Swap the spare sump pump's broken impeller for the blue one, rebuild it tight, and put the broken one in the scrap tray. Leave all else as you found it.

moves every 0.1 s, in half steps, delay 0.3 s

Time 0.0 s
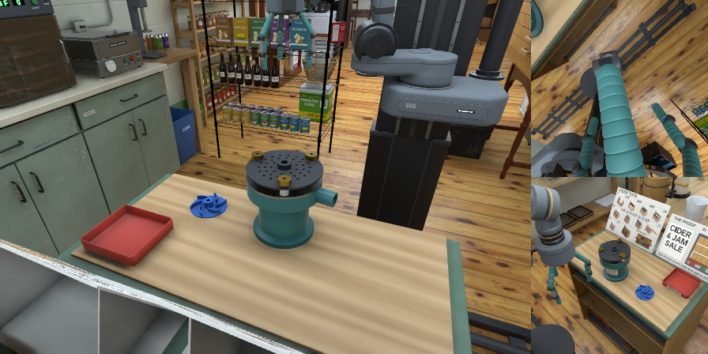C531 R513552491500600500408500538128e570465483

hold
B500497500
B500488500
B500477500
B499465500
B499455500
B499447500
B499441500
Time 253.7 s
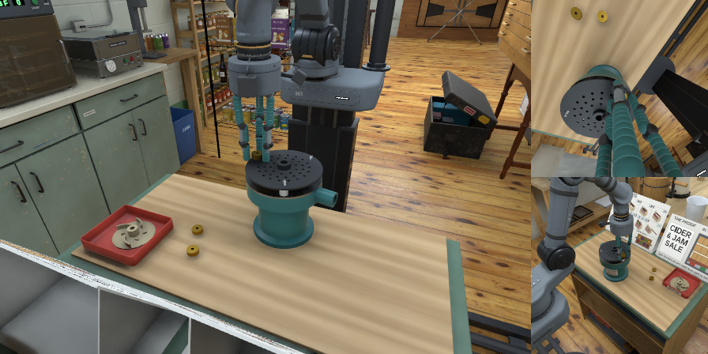C531 R494580408499600500417500556033e518470449

R500500500500382500500
R500500500500382500500
R500500500500390500500
R500500500500430500500
R500500500500474500500
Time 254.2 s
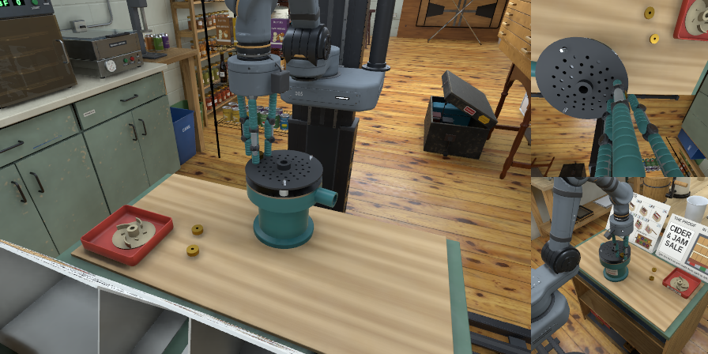C531 R494580408500600500408500461033e515470450

hold
hold
R500500500500504498484
R500500500500516498500
R498500500500556500500
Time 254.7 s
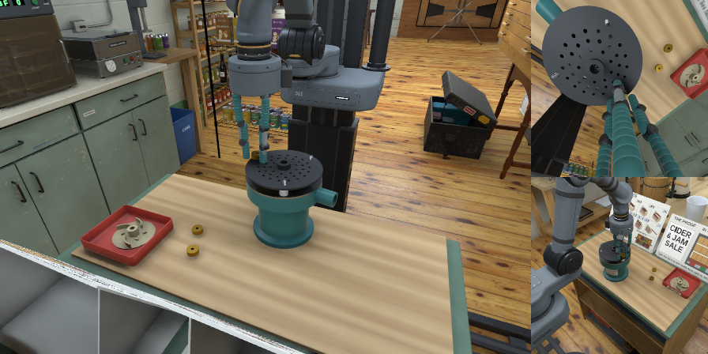C531 R494580408499600500451500413033e513470451

R500500498500596500500
R500500498500614500500
R500500498500618500500
R500500500500620500500
R500500500500620500490e522502492
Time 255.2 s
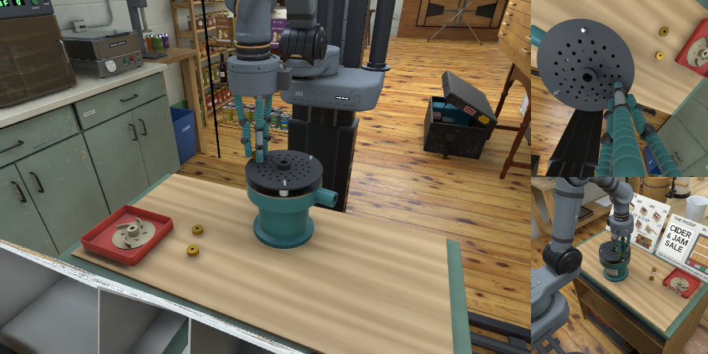C531 R494580408500600500421500439025e514470450

R500500500500618500500
R500500500500618500500
R500502500500620500500
R500502500500620500500
R500502500500618500500
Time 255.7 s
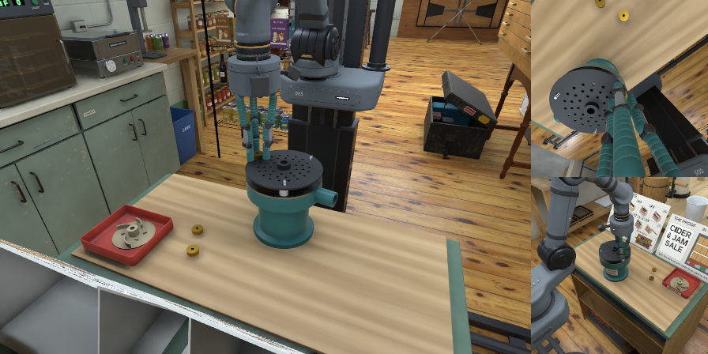C531 R494580408500600500410500543024e518470448

R500502500500618500500
R500502500500620500500
R500502500500620498500
R500502500500618498500
R500502500500618500500
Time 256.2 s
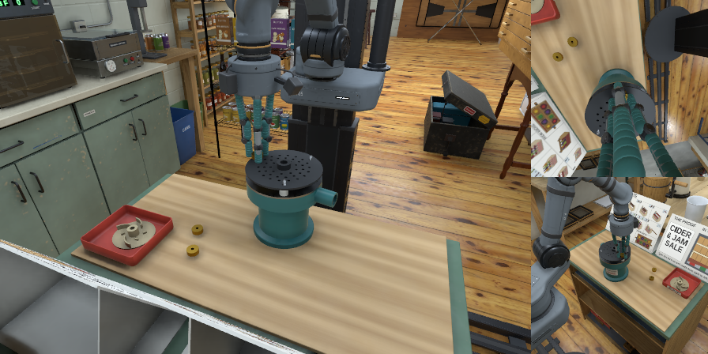C531 R494580408500600500499500600024e522471447

R500502500500618500500
R500502500500620500500
R500502500500620500500
R502502500500618498500
R502502500500618498500
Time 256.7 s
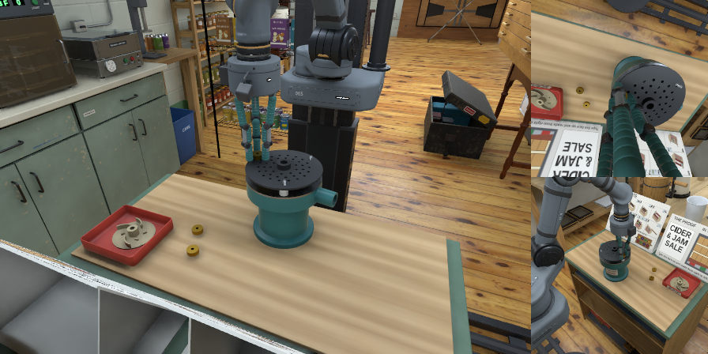C531 R494580408500600500584500555024e524472446

R502502500500612500500
R502502500500570500500
R502502500500526500500
hold
hold
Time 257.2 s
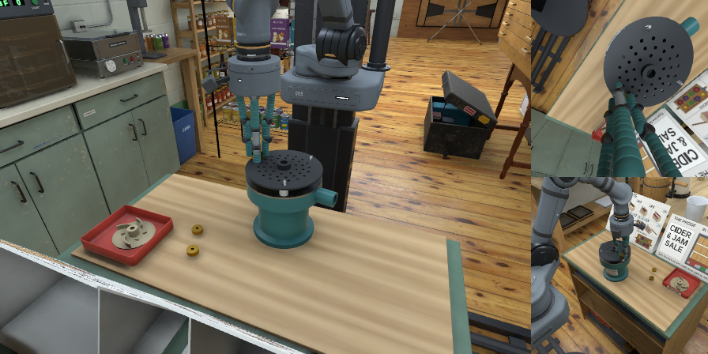C531 R494580408500600500581500442024e526474446

R500500500500494500510
R502500500500484500509
R502500500500446500500
R500500500500404500500
R498500500500384500500
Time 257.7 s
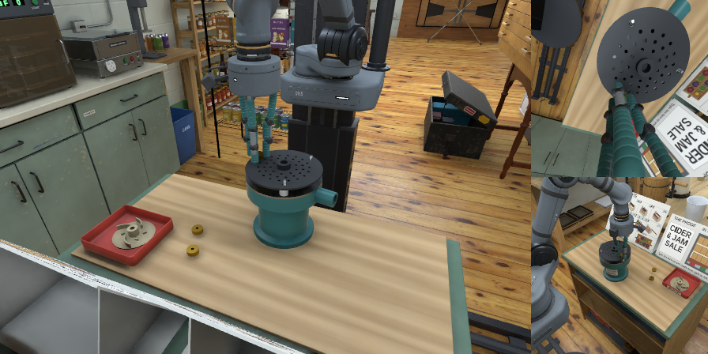C531 R494580408500600500574500433024e526474446

R498500498500380500500
R500500500500380500500
R500500500500382500500
R500500500500382500500
R500500500500382500500
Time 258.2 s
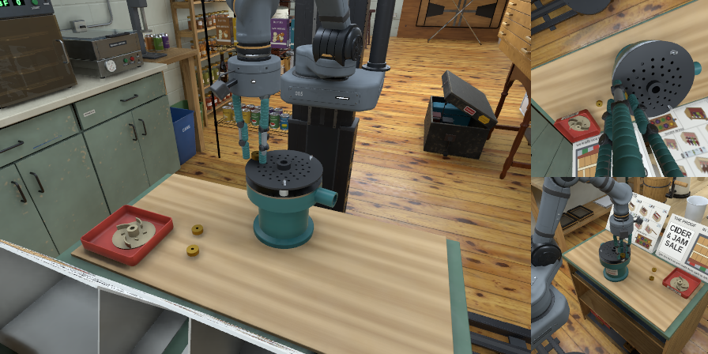C531 R494580408500600500600500510033e525473446

R500500500500382500500
R500500500500380498500
R500500500500380498500
R500500500500382500500
R500500500500382500500
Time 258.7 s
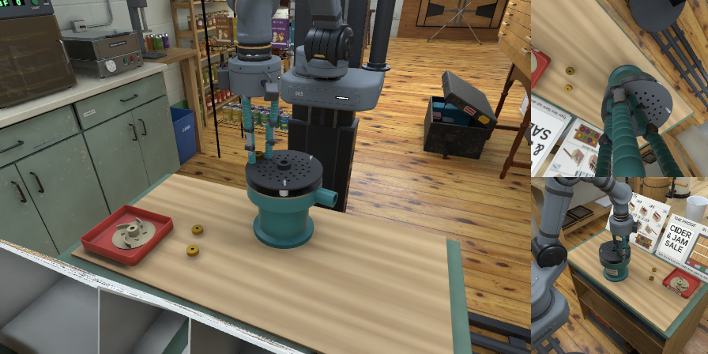C531 R494580408499600500536500593033e523471447

R500500500500382500500
R498500500500382500500
R498500500500380498500
R500500500500380498500
R500500500500382500500
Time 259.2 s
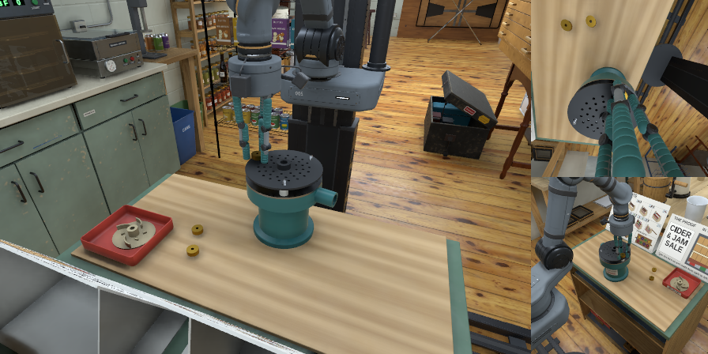C531 R494580408499600500432499573033e519470448

R500500500500382500500
R500500502500382500500
R500500502500380500500
R500500500500388498500
R500500500500430498500
